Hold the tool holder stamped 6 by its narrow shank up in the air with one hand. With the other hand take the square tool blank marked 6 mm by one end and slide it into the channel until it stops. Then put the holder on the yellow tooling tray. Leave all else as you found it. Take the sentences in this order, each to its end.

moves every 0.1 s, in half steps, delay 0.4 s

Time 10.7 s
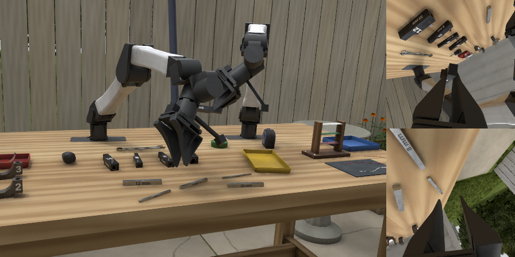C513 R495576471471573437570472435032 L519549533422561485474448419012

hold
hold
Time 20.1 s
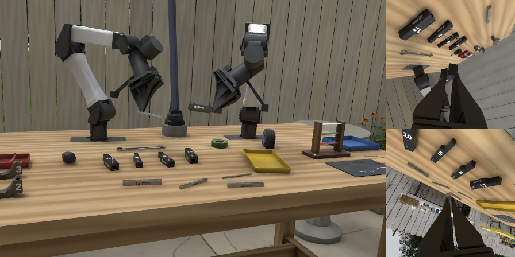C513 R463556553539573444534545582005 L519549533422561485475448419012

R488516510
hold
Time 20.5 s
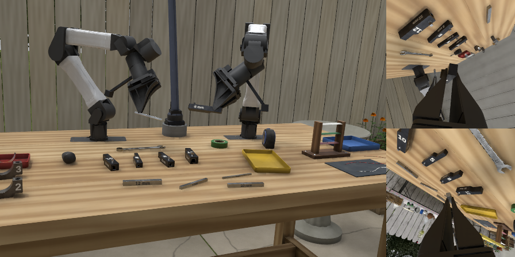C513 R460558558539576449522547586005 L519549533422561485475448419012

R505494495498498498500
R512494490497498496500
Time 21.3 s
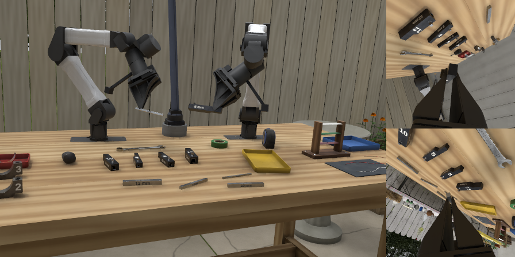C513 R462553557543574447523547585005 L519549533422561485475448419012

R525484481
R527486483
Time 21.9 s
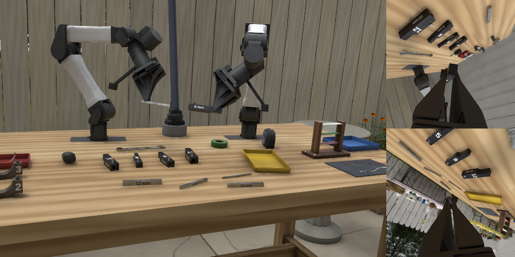C513 R467546553548568444525550583005 L519549533422561485475448419012

R526510485496500501500
R522512488496500501500
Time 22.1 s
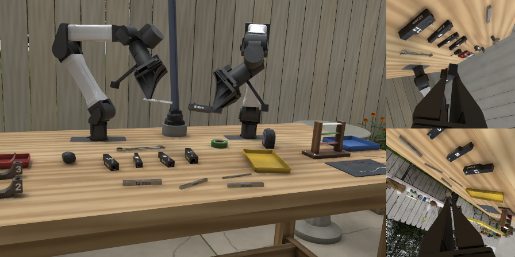C513 R469545552549567444526550583005 L519549533422561485475448419012

R516508489
R512502490
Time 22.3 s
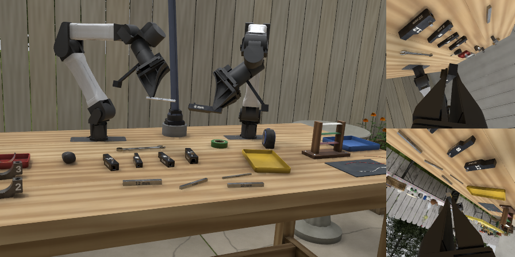C513 R471543551549566444526550582005 L519549533422561485475448419012

R510496490498502498500
R509496492
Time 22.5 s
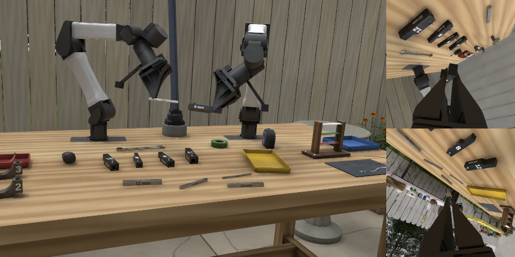C513 R473544550549567444526551582005 L519549533422561485475448419012

hold
L491486497
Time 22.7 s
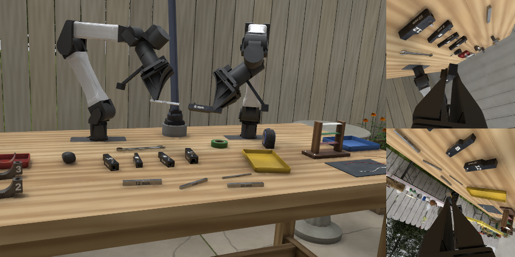C513 R474546549548567444525551582005 L519549533422561485475448419012

hold
R511496496495502497500
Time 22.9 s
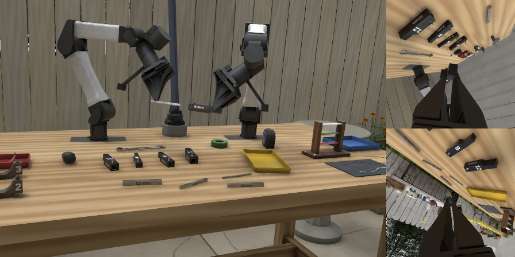C513 R475546549548567444525551582005 L519549533422561485475448419012

R517498495495504495500
R525500493
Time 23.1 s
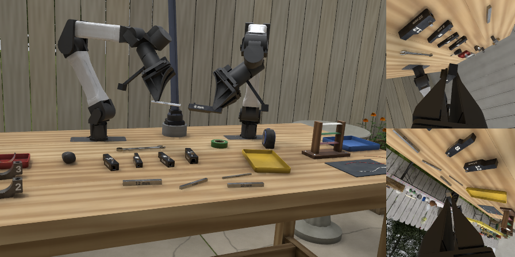C513 R475546549548568444525551582005 L519549533422561485474448419012

R529502493495506495500
R529502493495506495500
R527498493
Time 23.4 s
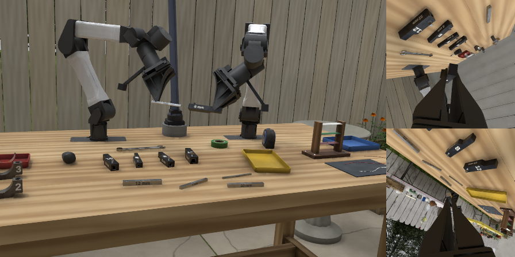C513 R476547549548567444525551582005 L519549533422561485474448419012

R521494492
R517492491
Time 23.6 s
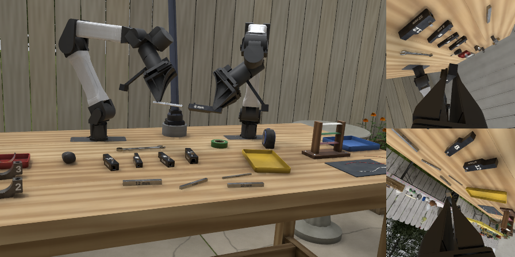C513 R477547549548567443525551582005 L519549533422561485474448419012

R513492492
hold
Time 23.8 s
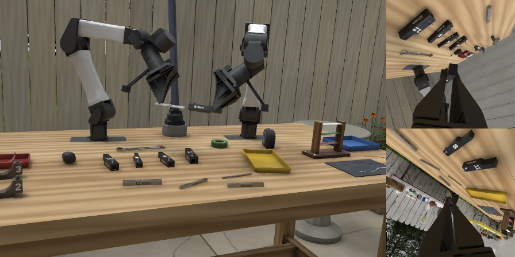C513 R479548549547567443525551582005 L519549533422561485474448419012

hold
hold
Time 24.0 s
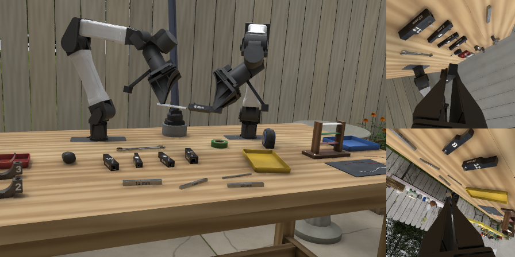C513 R480548549547567443526551582005 L519549533422561485474448419012

R507490495495500497500
R509488494493498497500
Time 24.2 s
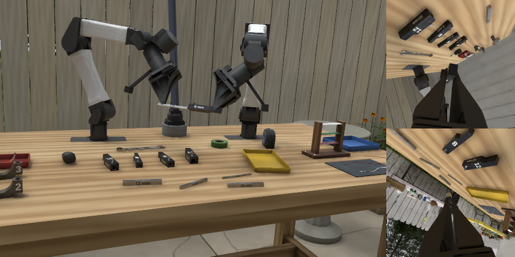C513 R480548549547567442527552581005 L519549533422561485474448419012

R511490494
R513490494
R513492494
R515492491
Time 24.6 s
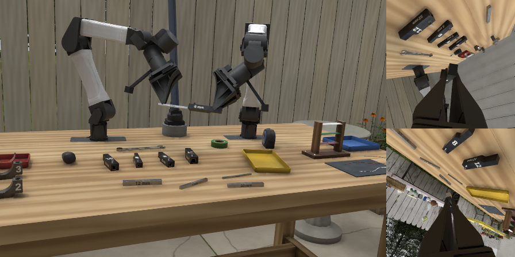C513 R481548549547567442527552581005 L519549533422561485474448419012

R515490491
R513488492
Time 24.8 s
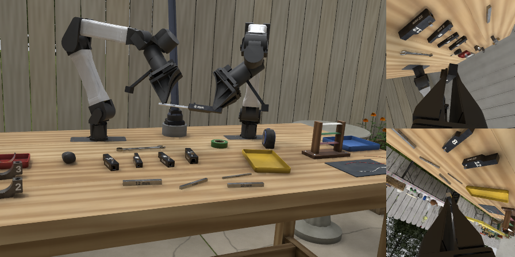C513 R481548549548566442526552581005 L519549533422561485474448419012

R513490492497500496500
R510492490
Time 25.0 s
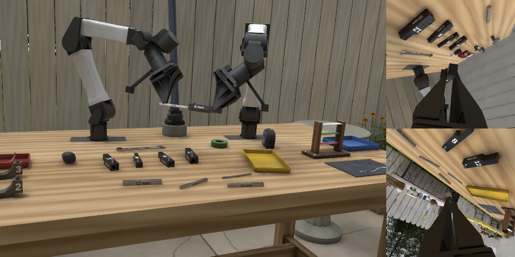C513 R482548549548566442526552581005 L519549533422561485474448419012

R511494492
R516494497
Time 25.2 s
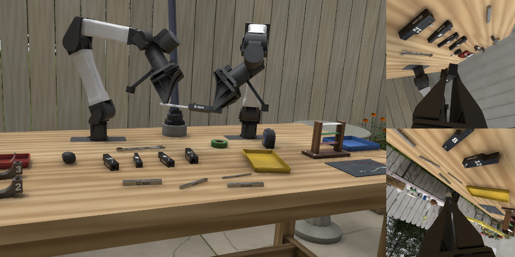C513 R482548549548566442526553581005 L520549533422561485474448419012

R518492497
R519490493
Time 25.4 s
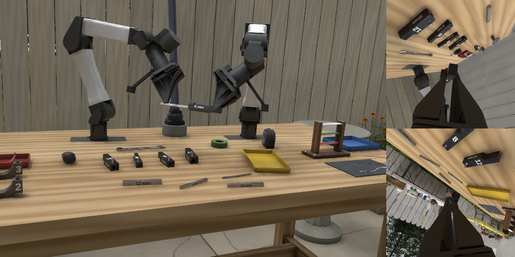C513 R483547548548566442526553581005 L519549533422561485474448419012

hold
hold
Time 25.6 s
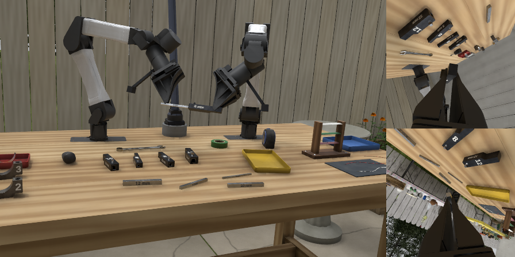C513 R483547548548566442526553581005 L519549533422561485474448419012

hold
hold
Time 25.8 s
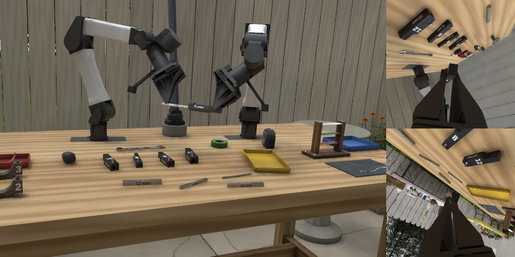C513 R483547548548566442526553581005 L519549533422561485474448419012

R521490494496500491500 L486484502498506511500
R535486490495500485500 L481482506498506513500
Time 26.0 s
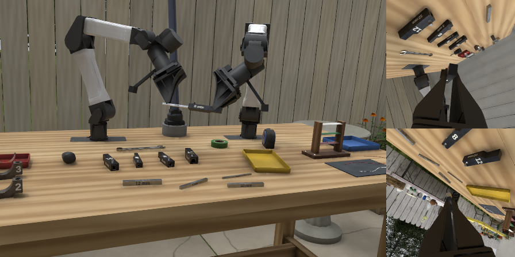C513 R484547548547566442526553581005 L519549533422561485475448419012

R548484485495500483500 L477480508501508514500
R556484484494500481500 L477480508501508514500
R562482481
R564484480
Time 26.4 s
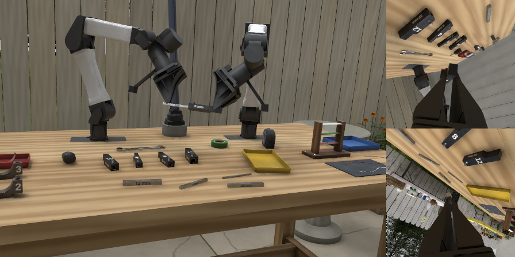C513 R484547548548566442526553581005 L519549533422561485474447419012

R563482478
R563482478
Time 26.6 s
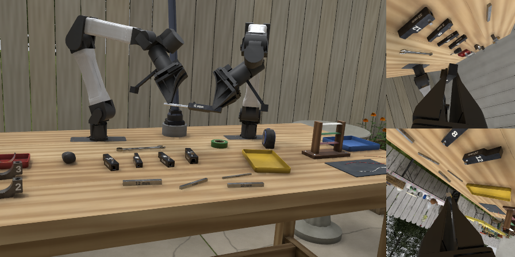C513 R486547547548565441527553581005 L519549533422560485475447419012

R563480478
R562480481
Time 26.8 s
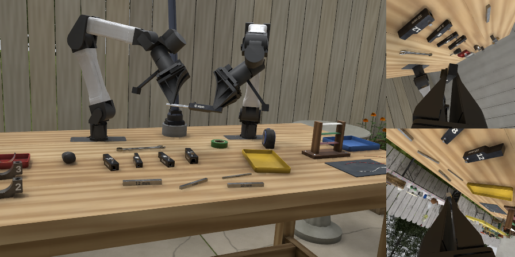C513 R488547546548565441527553580005 L520549533422561485475447419012

R558480483
R554480486
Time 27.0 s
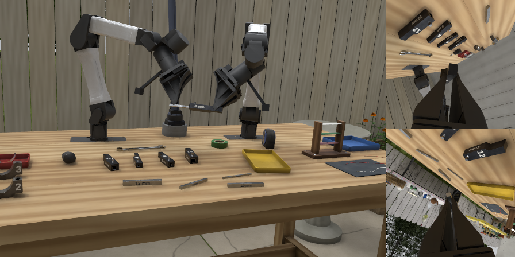C513 R491548545548565441527553580005 L520549533422561485474447419012

R547480488
hold
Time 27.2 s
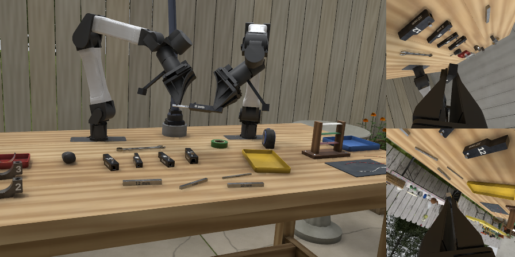C513 R493548545548565441527553580005 L520549533422561485474447419012

hold
R535480492
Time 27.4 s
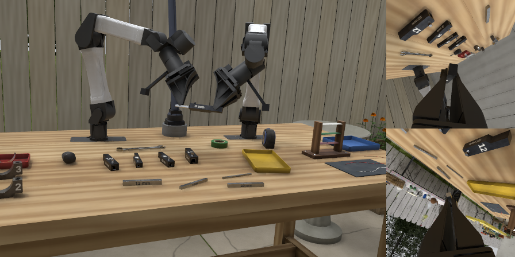C513 R495548544548565441527553580005 L520549533422561485474447419012

R531482492497498484500
R518490497499498492500 L482482503498506513500
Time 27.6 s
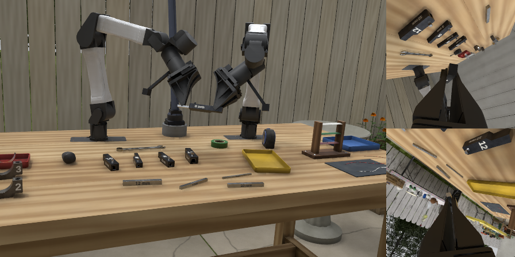C513 R496548544548565441527553580005 L520549533422561485474447419012

R502498502500500498527 L489484498497504509500
R498500502500500500500 L489486498
L489486498
hold
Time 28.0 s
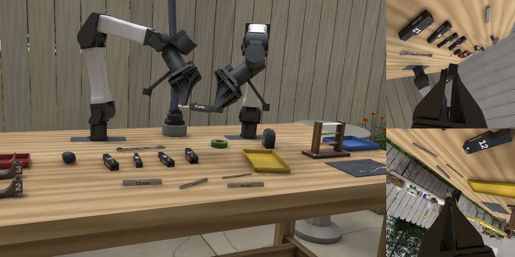C513 R496548543548565441527553580005 L520549533422561485474447419012

R495500505
R482496511500502502500
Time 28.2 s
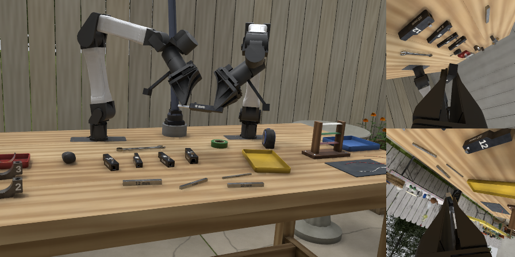C513 R497548543548565441527553580031 L520548533422561485474447419012

R465488523 L488486500
R443480533 L487486498496504509500
R422476539 L490486500
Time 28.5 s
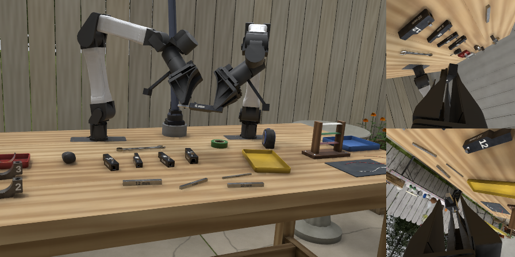C513 R497548543548565441527553580032 L520548533422561485474447419012

R404478540 L500492500499496504500
R397484537 L513498502502486502500
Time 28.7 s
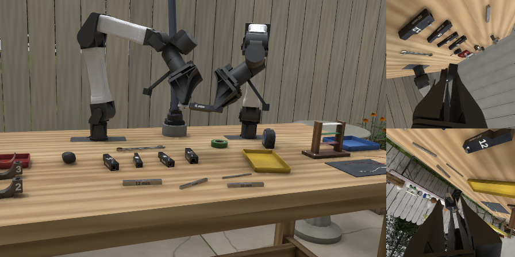C513 R496547544548565441527553580032 L520548533422561485474447419012

R402492532 L528502509508474499500
R415500526 L543508513511464496500
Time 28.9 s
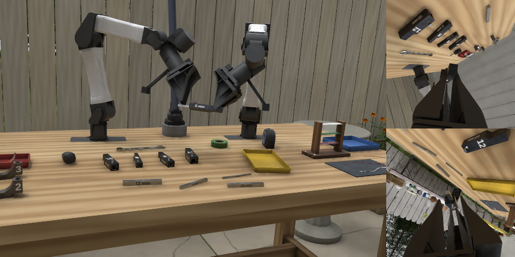C513 R494545546549564441527553580032 L520548533422561485474447419012

R434504518504504509500 L553516513517452495500
R452504513 L559520514524444496500
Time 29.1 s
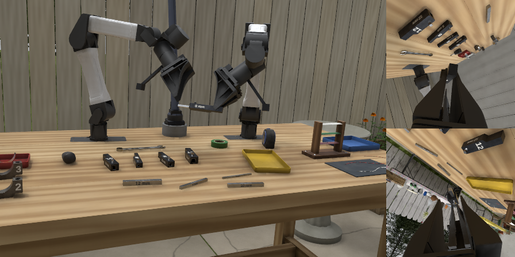C513 R487542550550563441528553580032 L520549533422561486474448418012

R467504508 L563522513524436500500
R475506509 L563520511525430502500
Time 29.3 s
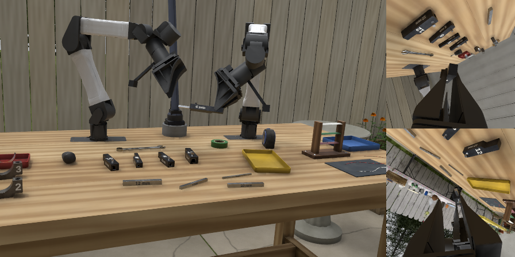C513 R482541551550563441529553580032 L521550535423562484477450417012

R483506505 L561516509521426506500
L558512506520424509500
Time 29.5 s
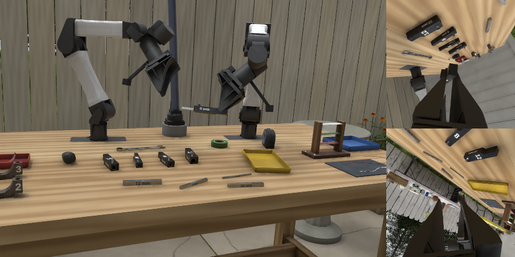C513 R476540553549564441528553580032 L527552537427564479487456411012

L556510504514422510500
L555510502510422510500
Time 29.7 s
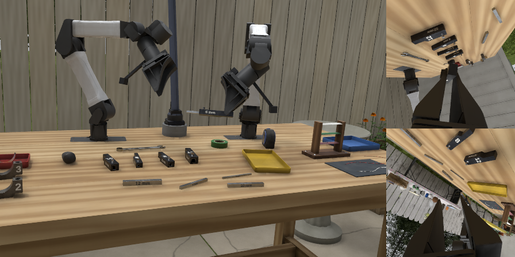C513 R474540553548565441528553580032 L532554540431567473500462407012

L555510500506422511500
L556508496504420511500
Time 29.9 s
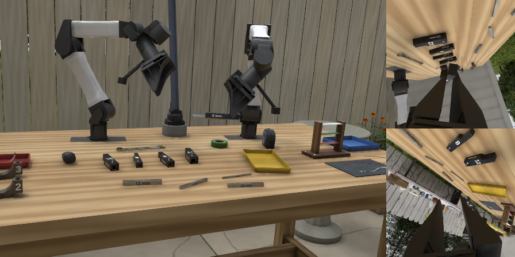C513 R474541554548565441528552581032 L537557543436569466516469406012

L556506494500418512500
L556504494498418513500
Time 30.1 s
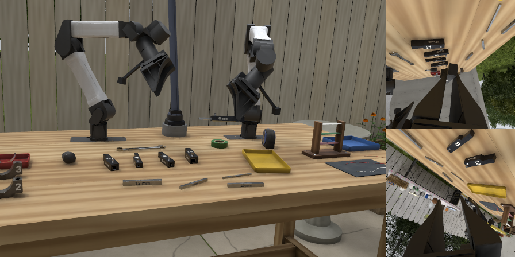C513 R473541554548565441527553581032 L541558545441569458533474409012

L556504494496418513500
L556506494494416513500
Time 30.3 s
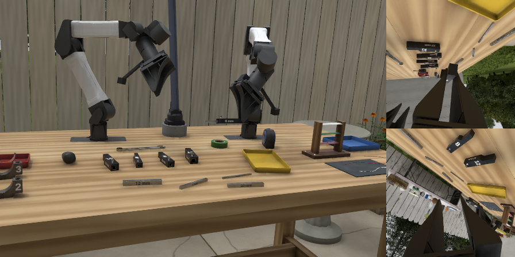C513 R473541554548565441527553581032 L545560547448570451549478416012

L555512492492416514500
L555516492492416514500
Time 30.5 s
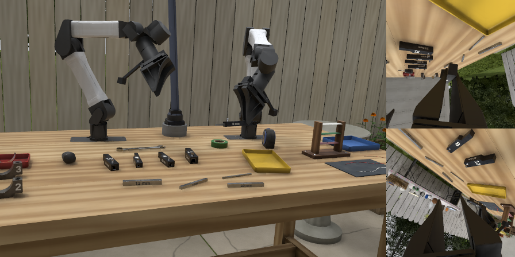C513 R473541554548565441527553581032 L549562549456570444564481426012

L553526490490416514500
L548532487490418514500
